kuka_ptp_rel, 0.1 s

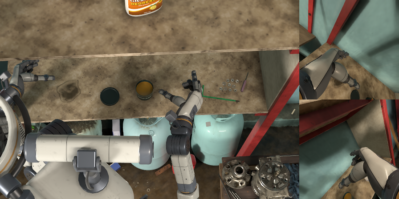R joints 29 10 -32 134 10 -74 89, 450 50 291, 35 86 -37, 94 -32 14, 81, tips 15 -12 123, 17 106 124, 4 62 110, -12 63 114, -26 78 109. L joints -19 5 94 137 71 -88 61, 221 449 197, 88 -29 -37, -19 -94 29, 96, tips 15 12 123, 21 -106 124, 4 -106 125, -13 -107 122, -28 -104 102. Torso joints 568. Camera -93 -308 1720, 29 25 -92, 67 -74 1

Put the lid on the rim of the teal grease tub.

R: GRIP(70.9)
R: SET_middle({middle_x 0.2, middle_y 1.3, middle_z -1.1})
R: SET_little({little_x -0.1, little_y 1.6, little_z -9.5})
